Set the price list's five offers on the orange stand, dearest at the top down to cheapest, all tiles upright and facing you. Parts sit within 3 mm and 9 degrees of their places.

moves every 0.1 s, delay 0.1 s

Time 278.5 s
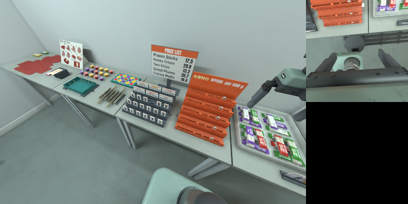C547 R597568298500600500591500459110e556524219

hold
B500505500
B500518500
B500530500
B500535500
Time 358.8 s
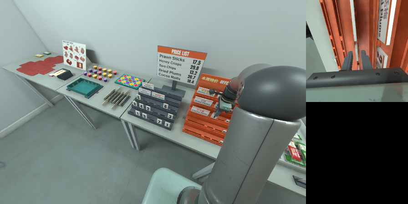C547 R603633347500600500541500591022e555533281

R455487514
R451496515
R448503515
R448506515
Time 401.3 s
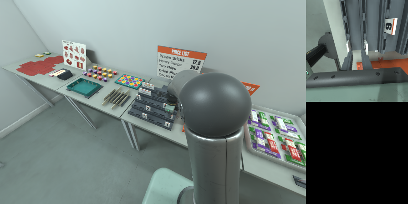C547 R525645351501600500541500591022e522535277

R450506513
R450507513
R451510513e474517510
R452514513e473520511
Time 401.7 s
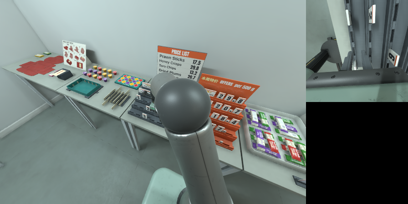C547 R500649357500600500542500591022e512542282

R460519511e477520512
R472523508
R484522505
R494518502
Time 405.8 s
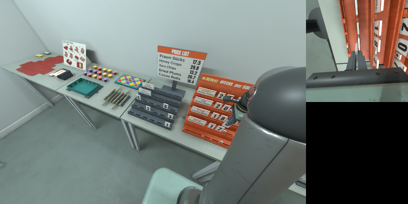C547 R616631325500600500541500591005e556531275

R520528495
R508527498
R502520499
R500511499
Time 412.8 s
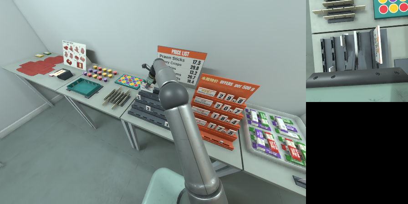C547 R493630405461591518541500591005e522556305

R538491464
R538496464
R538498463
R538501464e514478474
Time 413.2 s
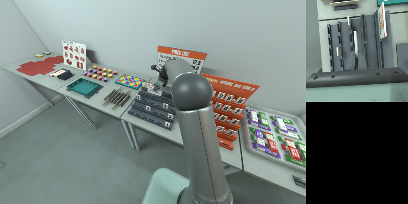C547 R509626390461590518541500591005e530542292

R538502464e513481475
R538503464
R539504464
R538505464
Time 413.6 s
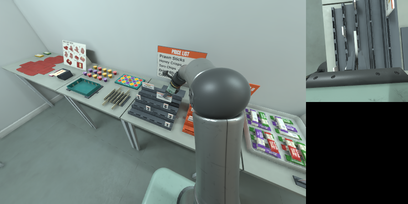C547 R526627373461590518541500591005e537534281

R537506464
R538508464
R538509464
R537511464e511494485
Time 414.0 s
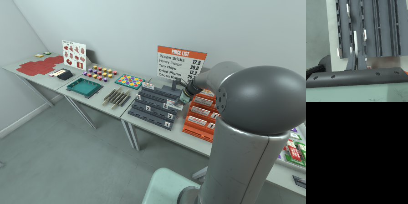C547 R543630358461591518541500591005e545529272

R537513465e509496489
R536516466
R536519467
R533524469
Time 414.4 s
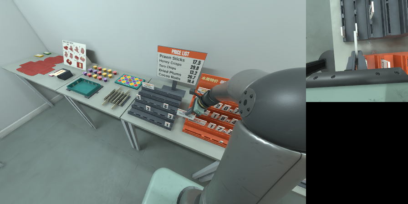C547 R559636342461590518541500591005e549528269

R529530472
R521532480
R513530488
R506523495
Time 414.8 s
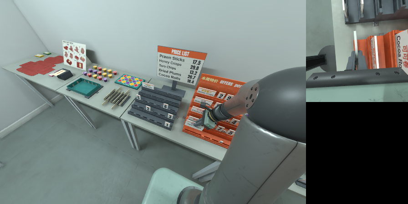C547 R570649332461590517541500591005e554531275

R502515498
R501507499
hold
hold
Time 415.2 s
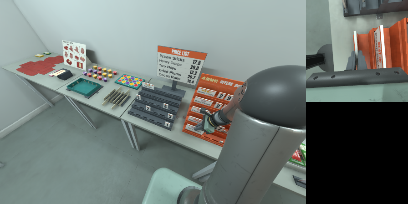C547 R572655331461591517541500591005e555532279

R500504500
R500509500e498504509
R500513500
R500513500
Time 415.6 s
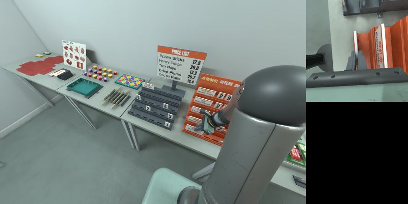C547 R572658331461591517541500591005e554534282

R500508500
R500503500
hold
hold
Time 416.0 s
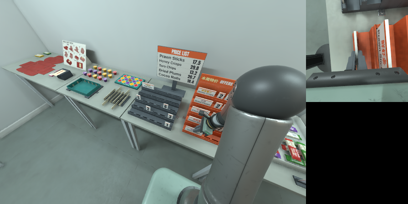C547 R572661331461591517541500591005e555535284

R500500500500500500517
hold
hold
hold
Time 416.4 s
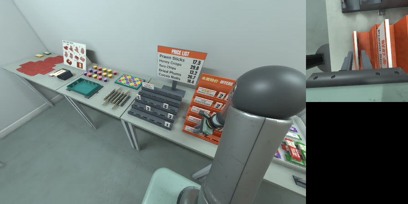C547 R572661331461591517541500591022e555535284

R500498500
R499488500
R496477501500500499500
R483472505499500496500
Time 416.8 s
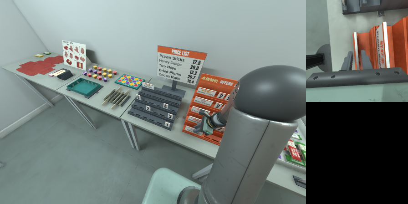C547 R571655331462591517541499591022e554532279

R469474509497500493500
R459482511495500490500
R454491512494500487500
R451498513493500486500
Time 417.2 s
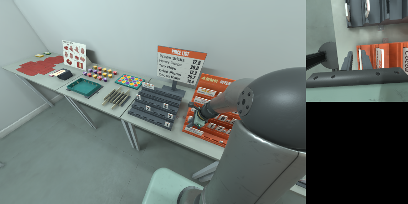C547 R554647335476596511540500591022e544528268

R451502514493501486500e466505505
R452509513494501487500e461510512
R455515512495500489500e460513517
R467522509496500492500e467515519
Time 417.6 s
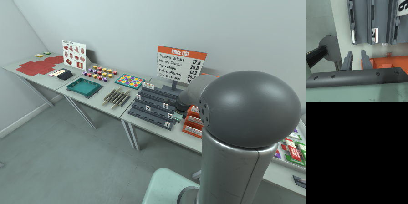C547 R533651341496600502541500591022e528532273

R480526505498501496500
R491523502
R497515501500500500500
R500508500
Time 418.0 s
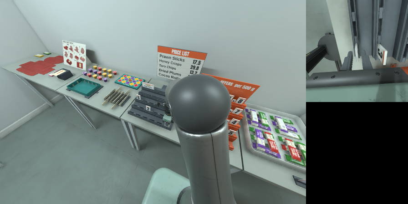C547 R528660342500600500541500591022e522537280

hold
hold
hold
R500500500500500500478
hold
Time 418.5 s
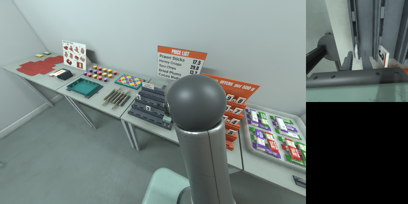C547 R528661342500600500541500591014e522537280

hold
hold
R500494500
R500485500
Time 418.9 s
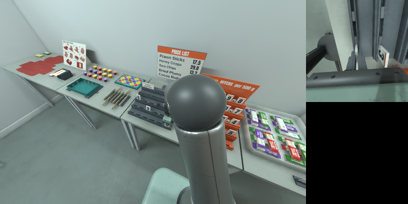C547 R528660342500600500541500591005e522536279

R504476499
R511469496
R522470493
R535478488
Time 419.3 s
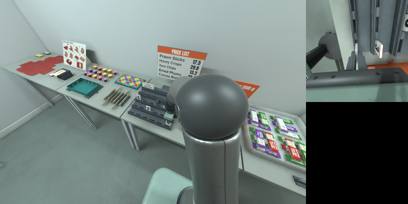C547 R531649341500600500541500591005e528531271

R543487486e519491486
R546492485e516493489
R546495484
R547495485
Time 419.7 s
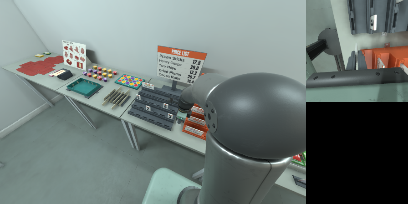C547 R550644335500600500541500591005e537528266

R547495485
R547495485
R547495484
R546495484
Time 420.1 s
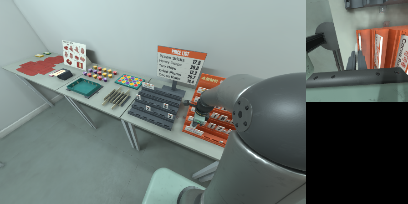C547 R571642328499600500541500591005e544526263

R545502485
R541513487e505505518
R531523490
R518529494
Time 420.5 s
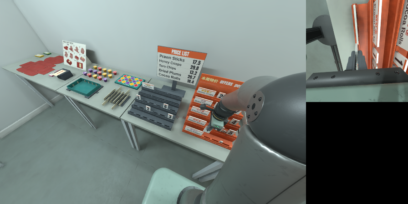C547 R591646322499600500541500591005e547528270

R508527498
R502519500
R500510499
hold
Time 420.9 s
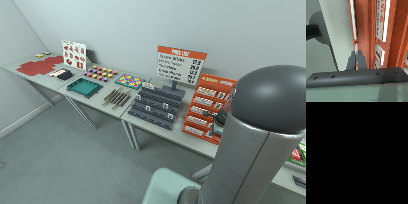C547 R593655321500600500541500591005e549531277

hold
R500500501
hold
R500502500
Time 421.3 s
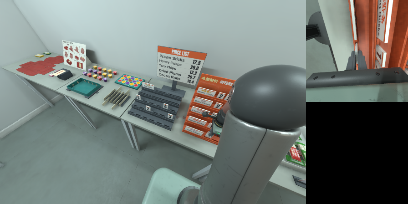C547 R593655321500600500541500591005e549531277

R500506500
R500511501
R500514501
R500511500
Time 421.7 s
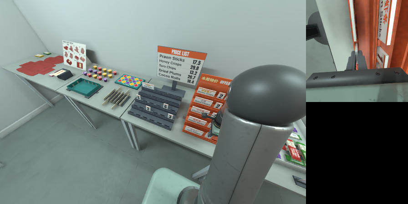C547 R593660321500600500541500591005e549533281

hold
R500501500
hold
hold
R500500500500500500517
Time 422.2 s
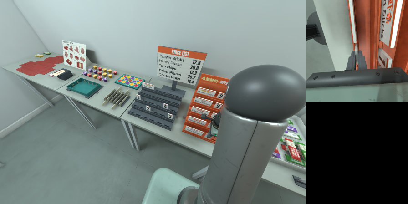C547 R593661321500600500541500591005e550533282

hold
hold
hold
R499494501
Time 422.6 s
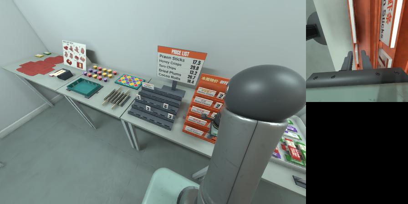C547 R593661321500600500541500591022e550533282

R498483501
R490476506e489492483
R478475514e484493483
R466479520
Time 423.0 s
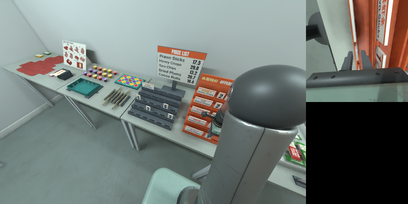C547 R588652324500600500541500591022e546530275

R461483523
R458487525
R457490526
R457493526e482503504
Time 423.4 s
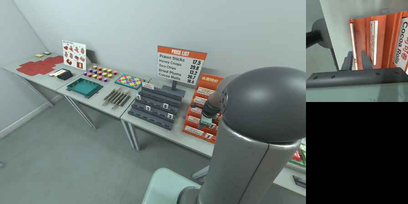C547 R572646334500600500541500591022e539529272

R456494527e480505507
R456496527e481506508
R457498526e481508510
R457503526
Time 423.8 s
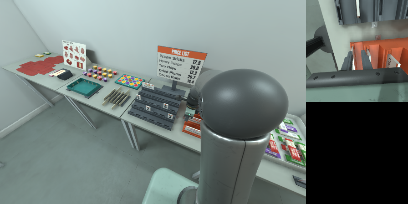C547 R553644345500600500541500591022e530533276

R457510526
R465517521
R477523514
R489523507
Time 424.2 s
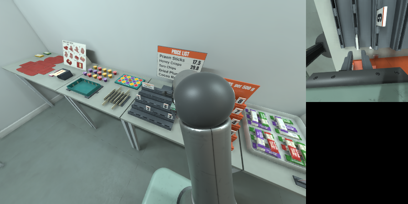C547 R536649355500600500541500591022e523539284

R496518503
R499510500
R501504500
R501501500
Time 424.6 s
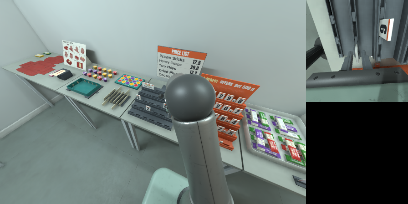C547 R534656356500600500541500591022e522541287

hold
hold
R500500500500500500478
hold
hold
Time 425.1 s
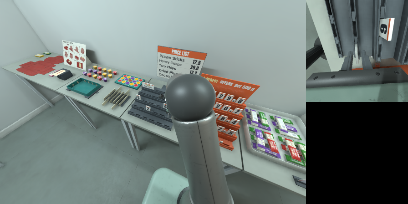C547 R534656356500600500541500591005e522541287

hold
R500495500
R500485500e499495492
R504475497e502490485
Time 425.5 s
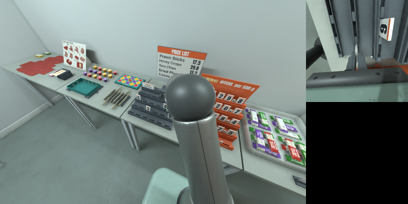C547 R534654356500600500541500591005e522540285

R511467493
R523468487
R533475481
R540483476
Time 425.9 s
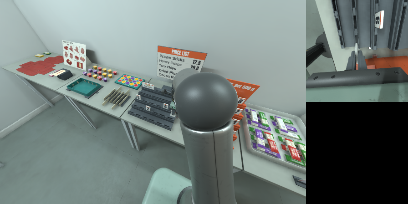C547 R541641352500600500541500591005e529533276

R544488474
R545492474e518490483
R545494475
R544495474
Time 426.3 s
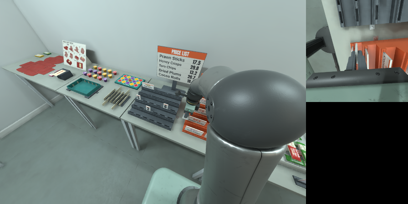C547 R561636341499600500541500591005e538528268

R545495474
R545495474
R544495474
R544499474
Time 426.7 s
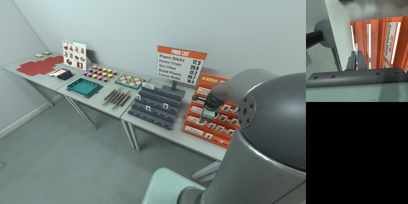C547 R581634330499600500541500591005e546526262

R544506475e508501503
R540518478e505505515
R532530481e506508526
R523536487e507510530
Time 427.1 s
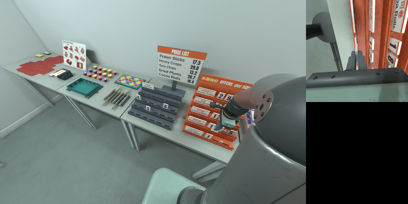C547 R599639319499600500541500591005e549527268

R513536493e506511529
R506529497e505510523
R502519499
R500511499
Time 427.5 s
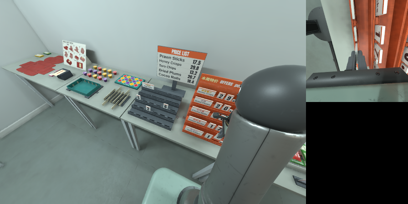C547 R604654316500600500541500591005e552532278

hold
hold
hold
R500504501
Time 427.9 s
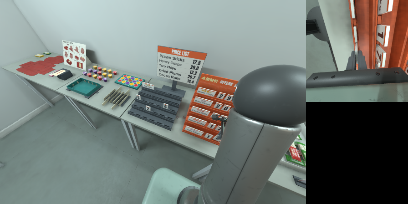C547 R604655316500600500541500591005e552532279

R500509501
R500513501
R500513500
R500508500
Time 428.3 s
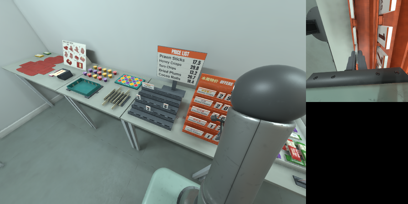C547 R604659316500600500541500591005e554534283

R500503500
hold
hold
R500500500500500500517
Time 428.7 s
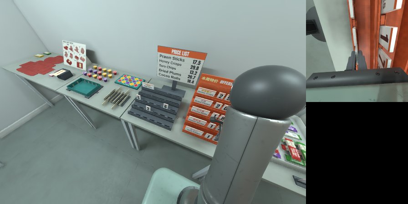C547 R604661316500600500541500591005e554534283

hold
hold
hold
R500494500
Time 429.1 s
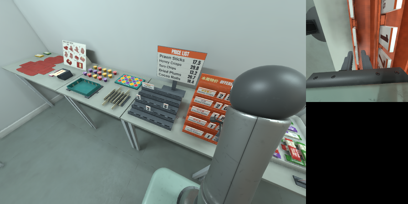C547 R604661316500600500541500591022e554534283

R498483501
R490476505
R477475512
R466478518e480492482
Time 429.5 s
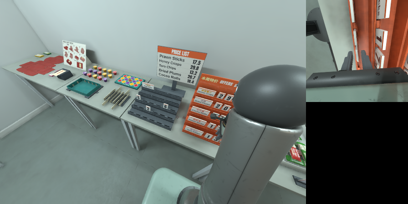C547 R597651320500600500541500591022e550531276

R460484522e479495487
R457489524e482497492
R456493524e484498495
R455495523e484500498
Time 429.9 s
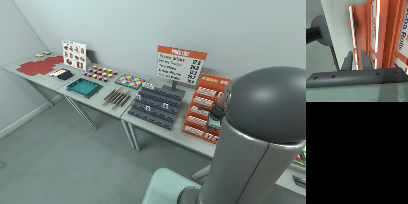C547 R578646330500600500541500591022e541529272

R455497524e483502501
R455498524e482504504
R455498524
R455499524
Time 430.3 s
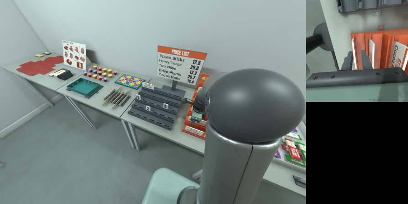C547 R560645339500600500541500591022e534531273

R455499524
R455498524
R455498524e478509509
R456499524e476511510
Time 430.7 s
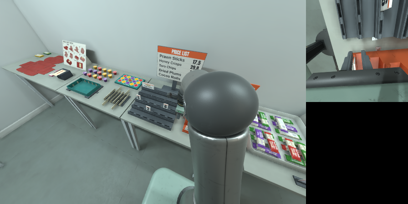C547 R540644350500600500541500591022e525534277

R455499524e478512510
R456499524e479513510
R456499524
R455501524
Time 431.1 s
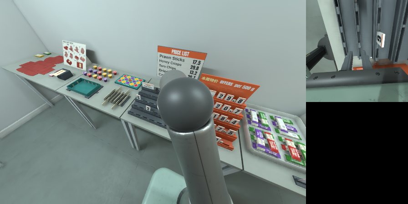C547 R521644360500600500541500591022e515540282

R455503524
R456506524
R457510523e477524516
R463515520
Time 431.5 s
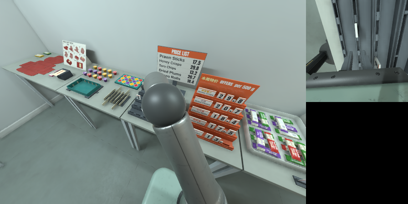C547 R501646371500600500541500591022e506550289

R473521514
R486522508
R495517503
R499510501
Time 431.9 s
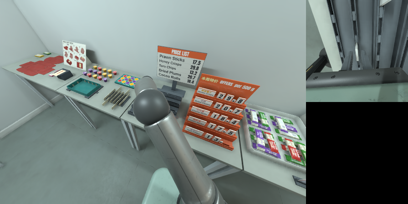C547 R493655375500600500541500591022e502557294

hold
hold
hold
R500500500500500500478
hold
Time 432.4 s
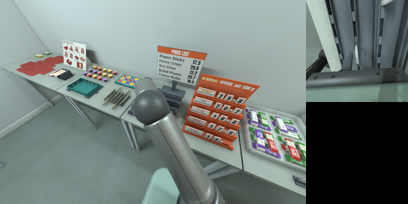C547 R493656375500600500541500591014e502557294

hold
hold
R500495500
R500485500
